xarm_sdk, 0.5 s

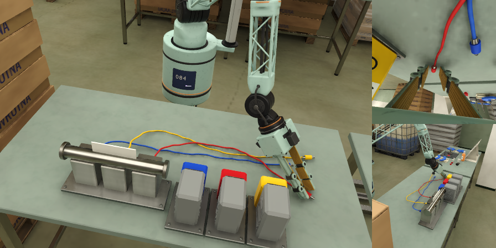R 799 546 29, 37 61 -70, -86 52 0, 39. Camera 1548 204 866, -76 -9 -65, -18 98 7
arm.set_servo_cartesian([798.7, 545.7, 28.7, 179.9, 45.7, -121.3])
arm.set_gripper_position(189)

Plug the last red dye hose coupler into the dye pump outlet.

arm.set_servo_cartesian([798.0, 544.9, 28.9, 180.1, 45.7, -121.3])
arm.set_gripper_position(1)
